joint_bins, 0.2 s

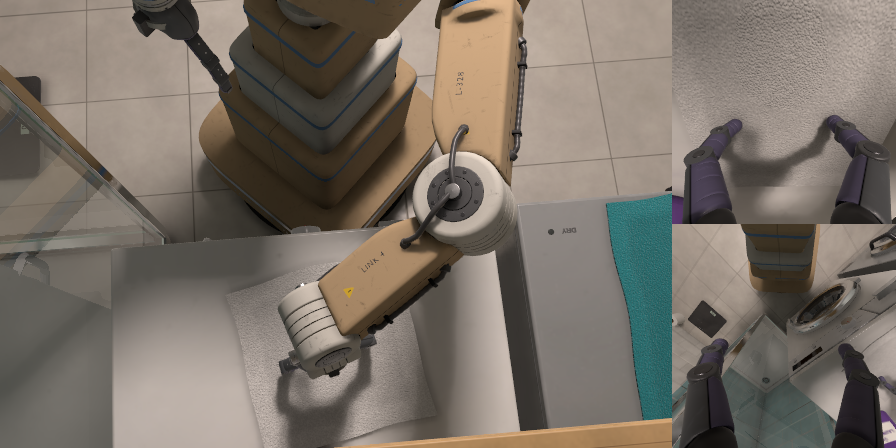R joints 121 -14 -92 90 -80 29 106, 283 26 1068, 0 0 -100, 0 100 0, 126, tips 0 -74 146, 0 74 147. L joints 93 40 -115 64 -69 12 83, 456 421 869, 0 0 -100, -85 53 0, 100, tips 0 58 146, 0 -58 146. Torso joints 527. Camera 495 472 1935, -18 -15 -97, -65 76 0

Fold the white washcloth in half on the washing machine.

128 128 128 129 128 128 128 255 128 128 128 128 128 128 136 126 134 144 118 119 143 166 128 120 128 128 136 128 128
